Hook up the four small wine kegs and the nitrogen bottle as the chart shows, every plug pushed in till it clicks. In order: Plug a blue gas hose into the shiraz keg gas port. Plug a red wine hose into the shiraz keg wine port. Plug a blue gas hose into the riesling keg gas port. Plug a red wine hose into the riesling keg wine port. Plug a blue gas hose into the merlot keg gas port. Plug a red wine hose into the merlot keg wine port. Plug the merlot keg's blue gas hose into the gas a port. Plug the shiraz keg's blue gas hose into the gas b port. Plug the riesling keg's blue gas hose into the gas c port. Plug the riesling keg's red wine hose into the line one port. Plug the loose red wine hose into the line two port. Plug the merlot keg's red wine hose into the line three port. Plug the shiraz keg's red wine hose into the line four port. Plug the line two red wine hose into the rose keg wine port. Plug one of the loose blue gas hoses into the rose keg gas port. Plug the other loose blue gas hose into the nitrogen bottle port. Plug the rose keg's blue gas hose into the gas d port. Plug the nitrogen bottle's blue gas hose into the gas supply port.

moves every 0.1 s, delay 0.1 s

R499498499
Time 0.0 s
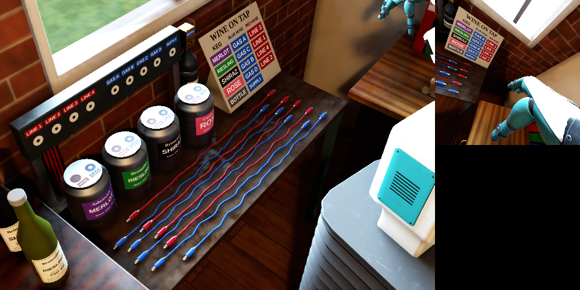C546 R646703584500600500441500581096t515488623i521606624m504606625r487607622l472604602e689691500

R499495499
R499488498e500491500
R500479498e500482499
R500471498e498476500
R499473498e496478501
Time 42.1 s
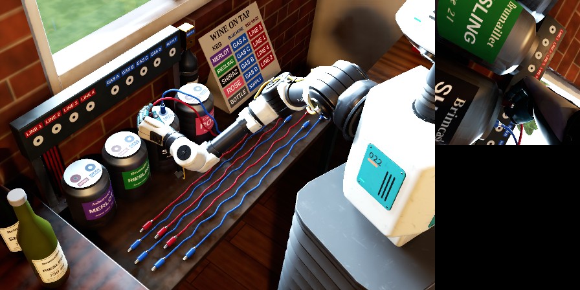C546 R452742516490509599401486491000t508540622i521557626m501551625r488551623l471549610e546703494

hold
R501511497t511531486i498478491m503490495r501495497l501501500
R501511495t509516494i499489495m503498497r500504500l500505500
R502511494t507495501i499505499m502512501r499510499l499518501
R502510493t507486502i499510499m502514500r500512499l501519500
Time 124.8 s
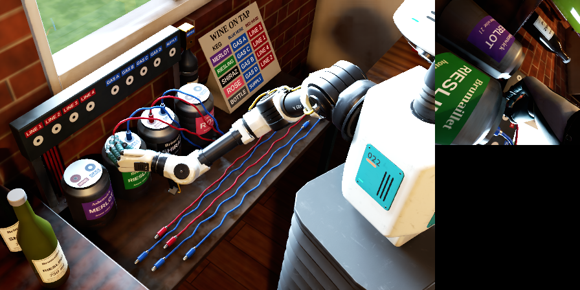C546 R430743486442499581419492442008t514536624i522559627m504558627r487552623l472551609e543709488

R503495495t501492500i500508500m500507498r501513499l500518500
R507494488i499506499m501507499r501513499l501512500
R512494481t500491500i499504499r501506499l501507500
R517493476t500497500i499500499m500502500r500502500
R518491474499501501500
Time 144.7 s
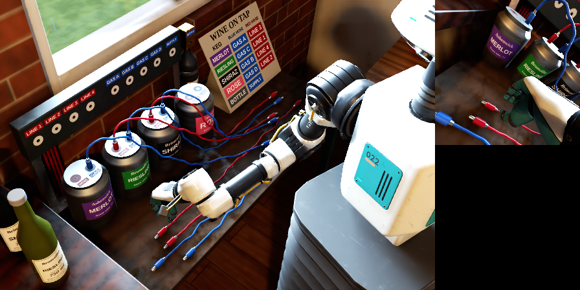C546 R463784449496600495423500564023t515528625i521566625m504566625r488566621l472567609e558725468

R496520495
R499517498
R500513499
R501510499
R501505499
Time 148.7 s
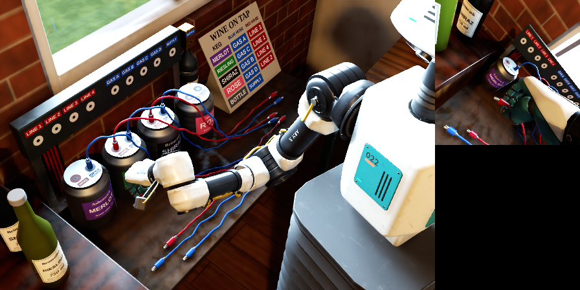C546 R452732435499598518415490552010t515537624i521561626m504561626r488555622l473556609e535727449

R478449489513494498500
R473452495514493497500
R468457503514493497500
R466468510516493497500
R470483514518495498500
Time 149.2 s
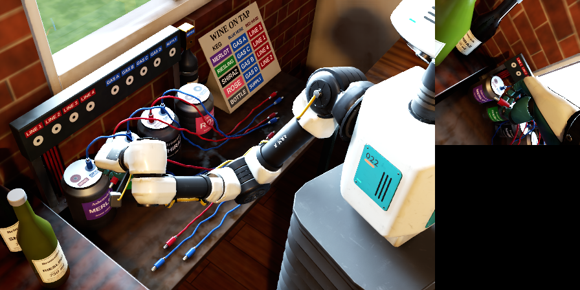C546 R436712436501591542409483538010t515537624i521561626m504561626r488555622l473556609e516719435

R474498514519495497500
R477506514520496497500
R478511514520496497500
R479514514520497497500
R480515514520497496500
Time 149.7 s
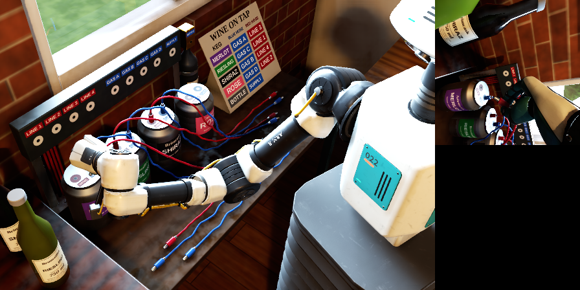C546 R424716445503571570406478526010t515537624i521561626m504561626r488555622l473556609e513717433

R479516514520496496500
R479516513519496495500
R480516513519496495500
R480515512519496494500
R481515512519495493500
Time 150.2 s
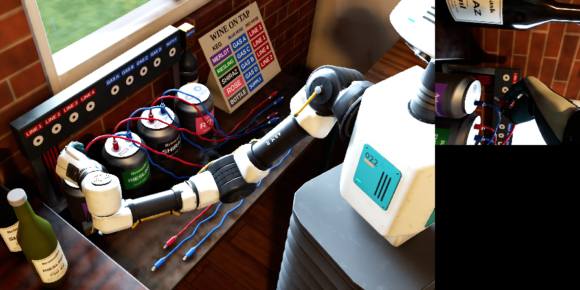C546 R414723452504547588403480514010t516537624i520561626m504561626r488555622l473556609e510715431

R482514511518495492500
R485515511518495491500
R487515509517495491500
R490517507517495490500
R493517504515496490500
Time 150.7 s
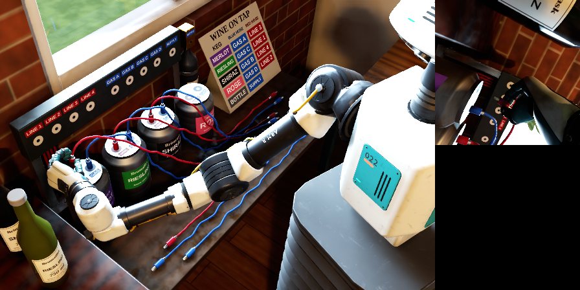C546 R406731457501514599400496502010t516537624i520562626m504561626r488555622l473556609e505711429

R497514502511497491500
R500510500507498494500
hold
hold
hold
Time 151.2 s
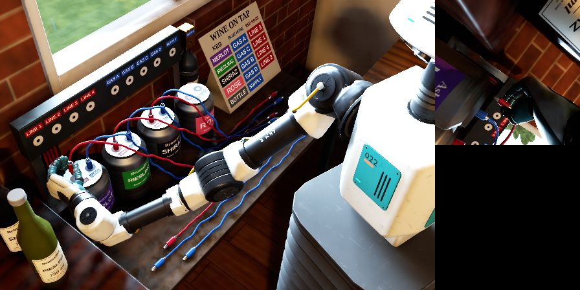C546 R405735458499506600400502499010t516537624i520562626m504561626r488555622l473556609e503709428

hold
hold
hold
R503497501
hold
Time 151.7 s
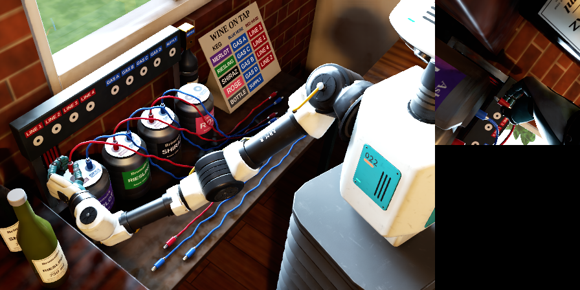C546 R405735458499506600400502499010t516537624i520562626m504561626r488555622l473556609e503709428

hold
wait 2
R502497499
Rt501525489i500483494r500499500
hold
hold
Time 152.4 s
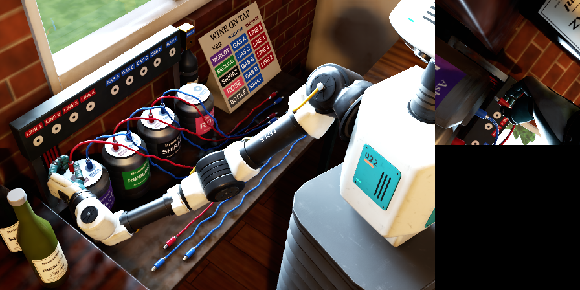C546 R405735458499506600400502499010t516537624i522562626m504561626r488554622l473556609e504709428

R503499500501493499500
R504501500502487499500
R506503501503483499500
R505502500503483499500t502518493i498487496m500493497
R505502500504483498500t502518494
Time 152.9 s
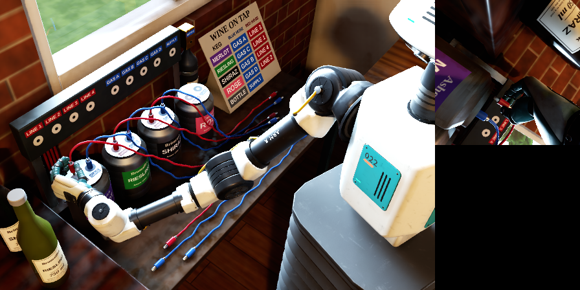C546 R406736458482504598402504482010t516537623i522562626m504561626r488554622l473556609e514717438

R504502500503484499500t502520492i499486495m500492497
R503504500502490499500t501518493i500486495m500493497
R502505500501496500500
R501505499t501519493
R501505499t501522491i498485495m501493497
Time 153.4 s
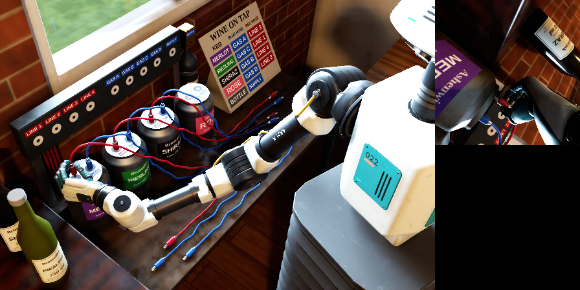C546 R406739458465501594407506465010t516537624i522562626m503561626r488554622l473556609e519720444

R501504499i498484495
R501504499t502523490i499484494m501492496
Rt501520492i499485495m501493497
Rt502523491i499483494m501492497
Rt502526489i499482493m501491496
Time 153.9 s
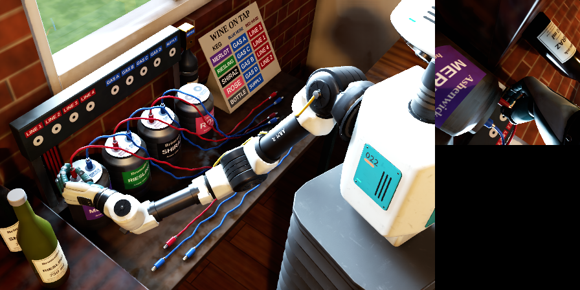C546 R406741458465500594407506465010t516537624i521562626m504561626r488554622l473556609e519720444

hold
Rr500499500l500499500
R502503500499500501500t504533483i498477491m500488495
R502507501499500503500t504535481i498476490
R503510501498500505500
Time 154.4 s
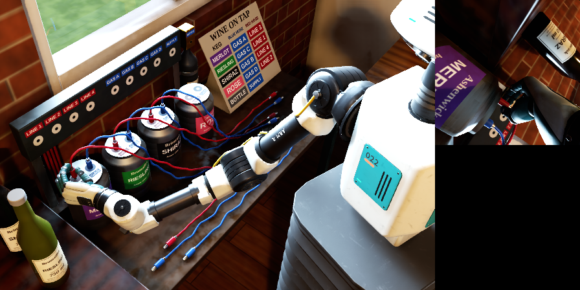C546 R406741458465500594407504465009t515538624i521562626m503561626r488554622l473555609e518720444

R503512501498500506500t505535481m502487494
R503512500498500506500
R503513500498500504500
R503512500498500502500
hold
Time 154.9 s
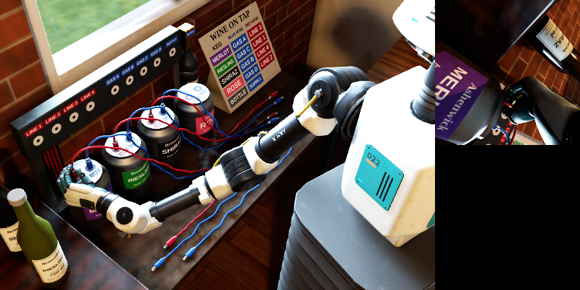C546 R406743458465499594407493465009t514539623i522562626m504562626r487556623l473555609e517719443

R502508500t506535481i497475490r501492497
R502508500499500498500
hold
Rt506536481i494476490r501493497l500499500
R502504500499500499500t505530485i494480491m501488494r501496497l500501500
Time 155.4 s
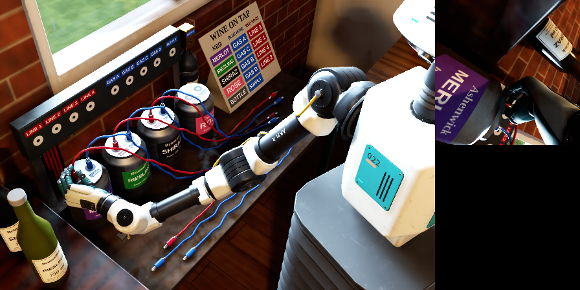C546 R406743458465499594407492465008t514538623i527561626m504562626r487555623l473555609e517719443

R502497499500500500500t502513495i494490496m500495497r500503499l499506500
R502494498t501495500i495501498m500502498r500508499l500511500
R503493496t501490501i498503499m500503499r500509499l501508500
R505493490t500490501i499503499m501504500r500508500l500507500
R509494483i498503500m500503501
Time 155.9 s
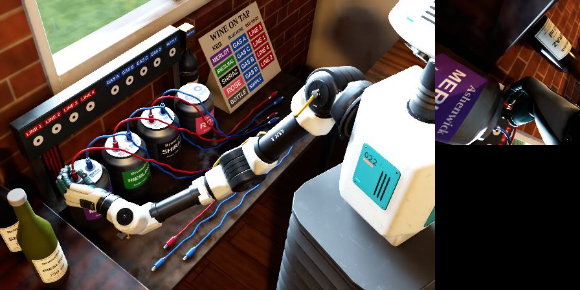C546 R406742456465499594407492465020t515530624i522564625m504565625r487565621l473565609e519720443

R511493476t500498500i499501500m500501500
R512491471
R511493472500495499500t500501500
R510498477500488498500
R510503482500484497500
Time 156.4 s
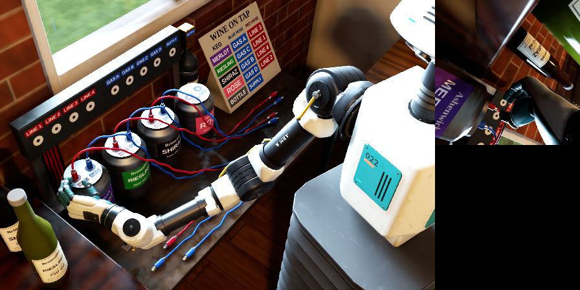C546 R411740444458500591409493458023t515528624i521565625m504566625r487566621l472568610e525724440

R510506486500482497500
R510507488500482497500
R510509490500482496500
R510509492499483495500
R510510494499483494500
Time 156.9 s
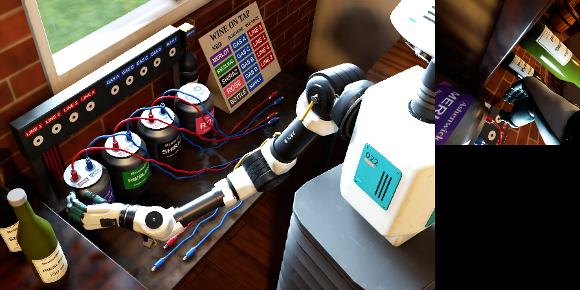C546 R415745437433504574426499433022t515528624i521565625m504566625r487566621l472568610e535726451

R511510495499483494500
R511511496499483493500
R512510497498483492500
R512509498498484492500
R511507499499486493500
